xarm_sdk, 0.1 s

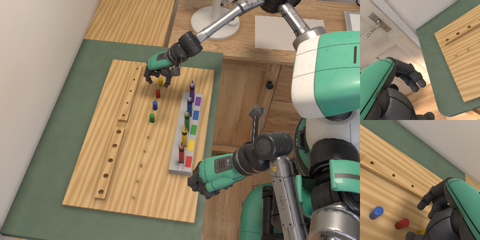R 609 -223 84, 3 -1 -100, 99 -12 3, 25, tips 15 19 124, 15 74 125, 6 44 74, -10 40 66, -21 39 60. L 380 248 280, 0 -1 -100, -99 -15 1, 42, tips 15 -18 124, 23 -75 125, 6 -75 125, -10 -40 66, -21 -39 59. Base. Camera 387 697 1121, 9 -59 -80, -99 -15 0
right.set_servo_cartesian([608.6, -222.9, 84.1, 178.5, 0.4, 83.0])
right.set_gripper_position(223)
right.move_thumb(15.2, 18.7, 124.2)
right.move_index(15.0, 74.1, 125.1)
right.move_middle(6.2, 43.8, 74.0)
right.move_ring(-9.8, 40.5, 65.9)
right.move_little(-21.3, 39.1, 59.7)
left.set_servo_cartesian([380.3, 248.1, 279.7, 179.7, -0.6, -81.6])
left.set_gripper_position(370)
left.move_thumb(15.1, -18.1, 124.3)
left.move_index(23.4, -74.8, 125.5)
left.move_middle(6.3, -75.0, 125.2)
left.move_ring(-10.3, -40.2, 66.3)
left.move_little(-21.3, -39.5, 59.1)
base.move(0.0, 0.0, 0.0)

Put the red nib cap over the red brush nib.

right.set_servo_cartesian([614.2, -223.9, 68.7, 178.1, -0.2, 90.0])
right.move_thumb(15.1, 18.9, 123.6)
right.move_index(14.9, 74.3, 125.1)
right.move_middle(6.9, 43.8, 74.2)
right.move_ring(-10.6, 40.4, 66.0)
right.move_little(-20.9, 38.7, 60.2)
left.set_servo_cartesian([380.7, 248.5, 279.5, 179.7, -0.5, -81.5])
left.move_thumb(15.2, -17.3, 123.9)
left.move_index(23.4, -74.9, 125.4)
left.move_middle(6.2, -75.0, 125.1)
left.move_ring(-10.3, -40.3, 66.4)
left.move_little(-21.0, -39.5, 59.1)
base.move(0.0, -0.1, 0.0)
